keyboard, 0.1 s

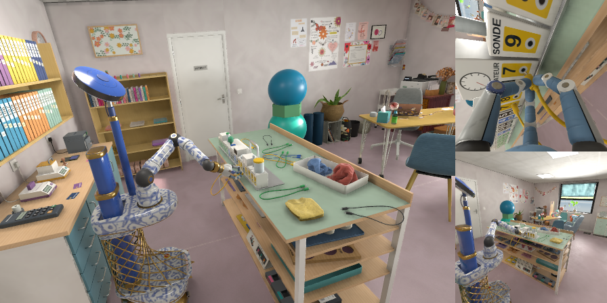R 20 750 1506, 78 50 39, -56 82 7, 8, tips 0 -8 143, 13 5 145, -13 5 145. Base. Camera 1660, -3 36 93, 100 8 0

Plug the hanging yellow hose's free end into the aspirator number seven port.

> d3 w1 z6
